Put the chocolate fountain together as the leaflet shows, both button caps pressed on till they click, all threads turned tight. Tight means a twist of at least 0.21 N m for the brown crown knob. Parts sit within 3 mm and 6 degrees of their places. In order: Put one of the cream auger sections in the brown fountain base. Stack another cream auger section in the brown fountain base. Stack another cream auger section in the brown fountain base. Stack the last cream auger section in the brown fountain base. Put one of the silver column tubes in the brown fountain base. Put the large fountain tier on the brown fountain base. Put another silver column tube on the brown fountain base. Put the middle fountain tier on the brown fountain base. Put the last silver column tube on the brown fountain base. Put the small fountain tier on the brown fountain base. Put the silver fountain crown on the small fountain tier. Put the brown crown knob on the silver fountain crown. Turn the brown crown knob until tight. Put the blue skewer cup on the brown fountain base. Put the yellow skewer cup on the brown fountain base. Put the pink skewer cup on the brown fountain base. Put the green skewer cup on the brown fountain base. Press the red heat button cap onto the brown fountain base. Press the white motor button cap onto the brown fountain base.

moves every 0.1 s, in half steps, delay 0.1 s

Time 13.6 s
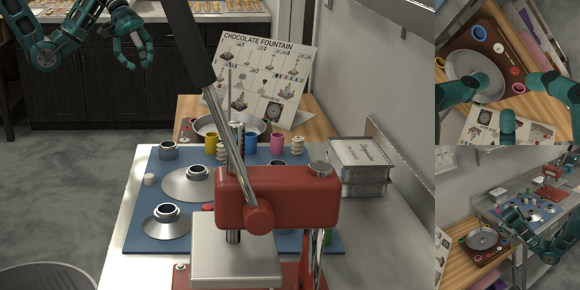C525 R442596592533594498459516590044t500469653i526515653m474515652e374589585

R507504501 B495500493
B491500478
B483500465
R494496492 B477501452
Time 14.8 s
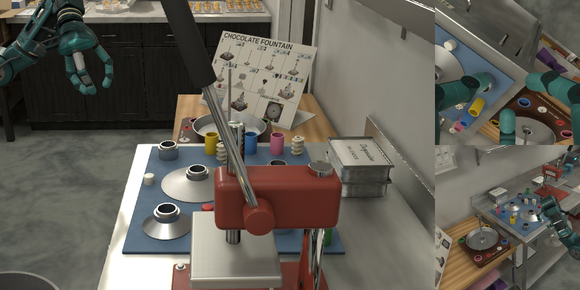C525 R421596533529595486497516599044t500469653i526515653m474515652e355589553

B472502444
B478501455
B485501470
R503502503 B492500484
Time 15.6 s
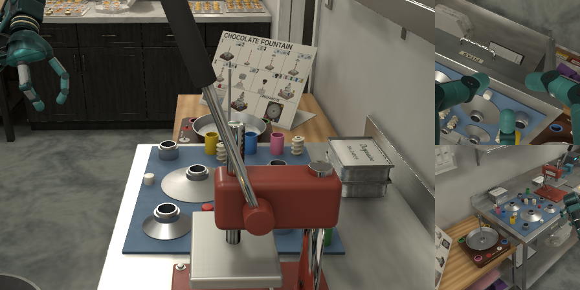C525 R403596508526595480517516597044t500469653i526515653m474515652e344589541

B545499464
B553498456
R505502497 B560498450
B565497448
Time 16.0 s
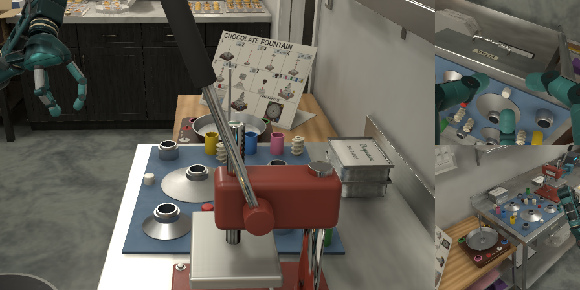C525 R417596497524595477526516595044t500469653i526515653m474515652e361589536

B569497444
B569497444
B567497446
B563497448
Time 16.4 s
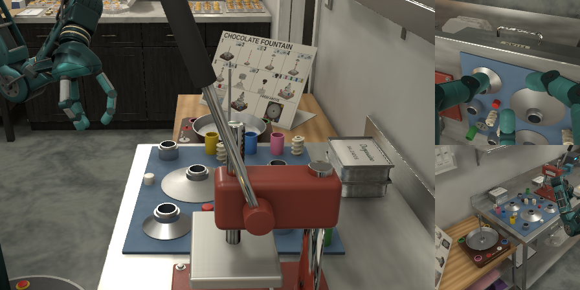C525 R439596475519595474542516589044t500469653i526515653m474515652e393589521

B558497453
B550498460
B541499468
B530499477
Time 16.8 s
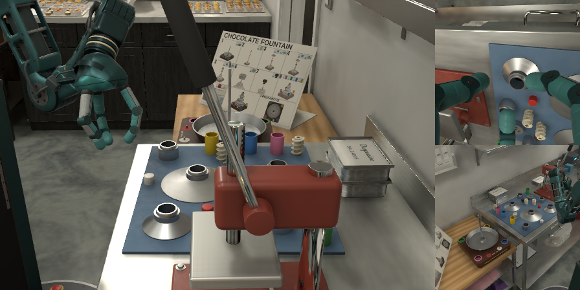C525 R452596455515595472554516583044t500469653i526515653m474515652e411589508

B518499485
R496498505
hold
hold
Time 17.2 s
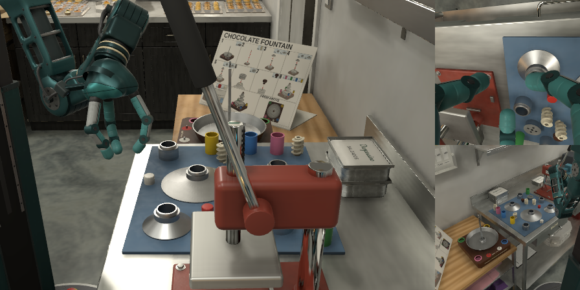C525 R455596450514595471557516581044t500469653i526515653m474515652e415589505

hold
hold
hold
hold
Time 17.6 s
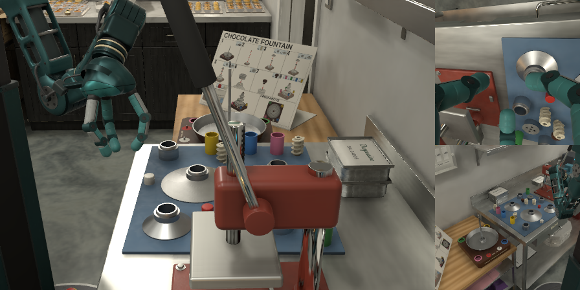C525 R455596451515595471557516581044t500469653i526515653m474515652e415589506

hold
hold
R499506502e500506500
R501520498e500520500
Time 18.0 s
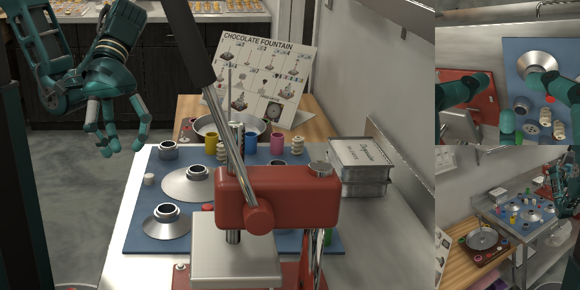C525 R455596451514595471557516581044t500469653i526515653m474515652e415589506

R501538498e500536500
R500550500e496546502
R500554500e495548503
R500550500e496546502
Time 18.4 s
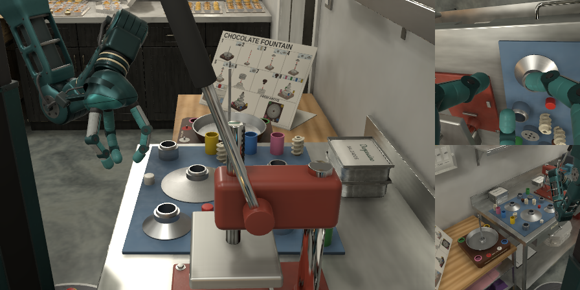C525 R455603450514595471557516581044t500469653i526515653m474515652e414596506

R500544500e499544502
R500542500e500542500
R500532500e505540497
R500518500e508528497
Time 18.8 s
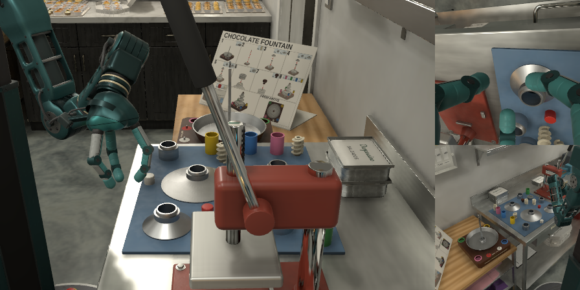C525 R455614450514595471557516581044t500469653i526515653m474515652e414607506

hold
hold
hold
hold
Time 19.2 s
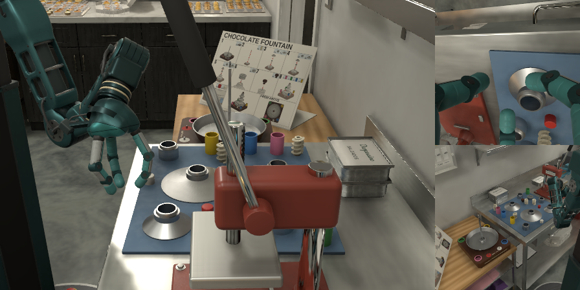C525 R455615450515595471557516581044t500469653i526515653m474515652e415609506

R511500518500492500500
R525500535500482500500
R543502561499472502500
R553504580499466502500
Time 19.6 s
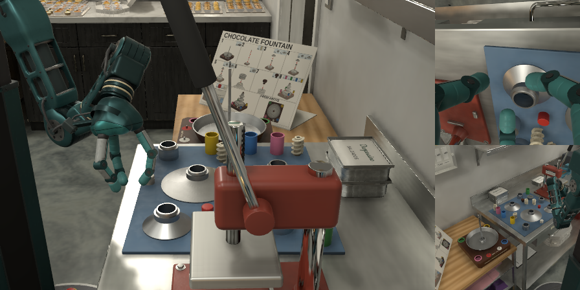C525 R457615454516595472552516584044t500469653i526515653m474515652e415609507

R558506592497462500500
R557508594500462500500
R557508594500462500500
R555508595500462500500
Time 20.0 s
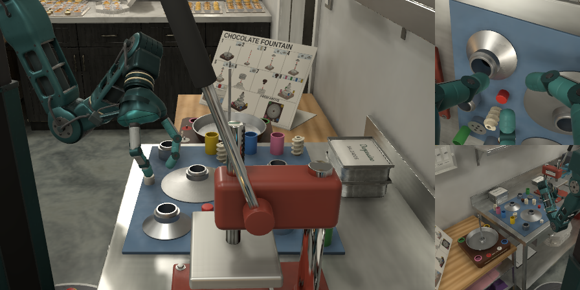C525 R469616472522594475529518594044t500469653i526515653m474515652e414610514

R556508598503464500500
R554508597503466500500
R555506595503468500500
R554504597503470500500
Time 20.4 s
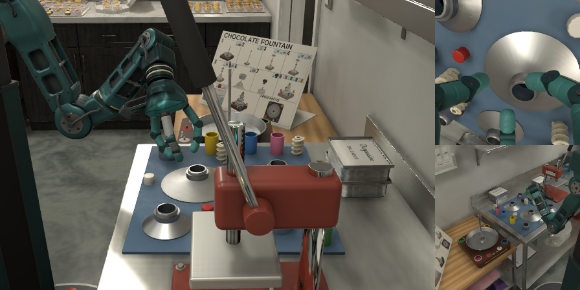C525 R481618492527595482503518598044t500469653i526515653m474515652e416610521

R556502598503474500500
R554504597501476498500
R554504591503478497500
R549502581504482498500
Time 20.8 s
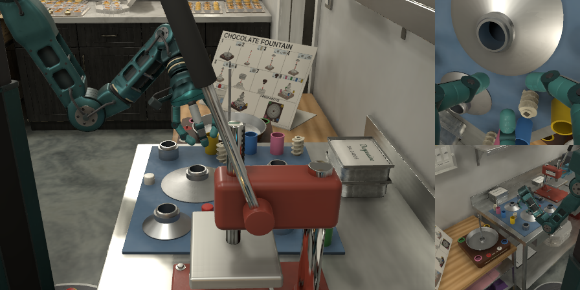C525 R492619512530595488484517597044t500469653i526515653m474515652e421607527

R536500560503490500500
R521500537
R510500516
hold
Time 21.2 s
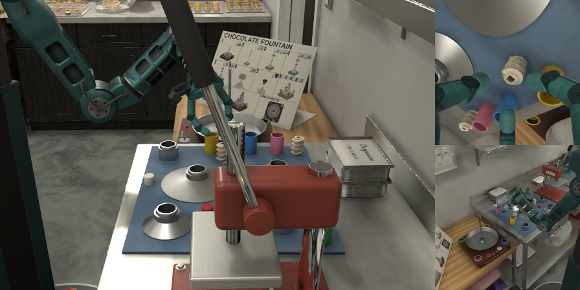C525 R500619526531595492476516596044t500469653i526515653m474515652e426604533

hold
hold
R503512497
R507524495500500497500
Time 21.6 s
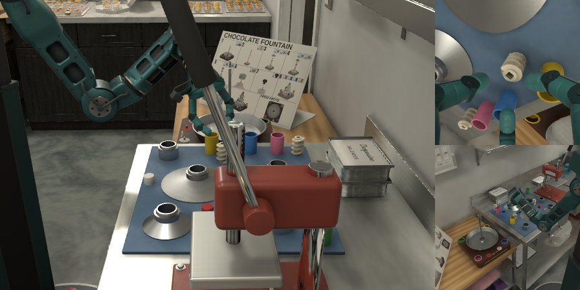C525 R501620526531595492476516596044t500469653i526515653m474515652e426605532

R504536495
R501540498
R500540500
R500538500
